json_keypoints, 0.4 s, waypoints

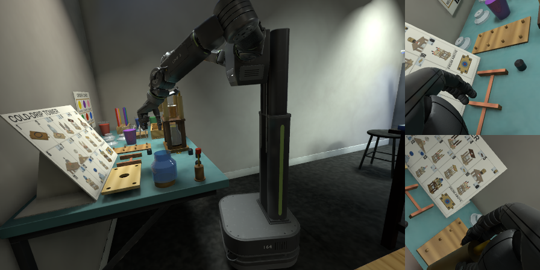R 523 -11 1032, 0 0 -100, 87 49 0, 17, tips 13 24 104, 20 54 105, 5 55 105, -9 36 47, -18 35 43. L 503 300 905, 0 0 -100, -87 50 0, 65, tips 13 0 105, 20 -78 105, 5 -78 105, -8 -34 55, -18 -33 50. Base. Camera 315 1023 1032, -1 -97 -24, -100 3 -7
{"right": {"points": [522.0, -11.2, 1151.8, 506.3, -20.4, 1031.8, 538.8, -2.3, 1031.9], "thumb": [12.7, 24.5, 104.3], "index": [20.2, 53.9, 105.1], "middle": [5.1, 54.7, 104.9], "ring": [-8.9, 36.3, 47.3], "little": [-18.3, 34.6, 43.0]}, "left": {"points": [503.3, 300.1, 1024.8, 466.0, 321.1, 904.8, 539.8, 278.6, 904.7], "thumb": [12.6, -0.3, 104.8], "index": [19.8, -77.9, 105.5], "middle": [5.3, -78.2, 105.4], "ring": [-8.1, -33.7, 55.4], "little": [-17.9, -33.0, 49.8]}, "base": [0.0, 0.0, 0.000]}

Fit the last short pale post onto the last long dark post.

{"right": {"points": [515.5, -10.1, 1147.6, 506.4, -15.4, 1027.6, 525.1, -4.7, 1027.7], "thumb": [15.2, 48.0, 95.3], "index": [18.2, 41.9, 100.6], "middle": [5.1, 42.7, 100.4], "ring": [-9.1, 36.5, 47.2], "little": [-18.0, 34.6, 43.0]}, "left": {"points": [502.8, 300.2, 1024.8, 466.0, 321.8, 904.8, 539.3, 278.0, 904.9], "index": [19.8, -78.1, 105.5], "middle": [5.2, -77.8, 105.4], "ring": [-8.1, -33.8, 55.5], "little": [-17.4, -33.1, 49.1]}, "base": [0.0, 0.2, -0.001]}
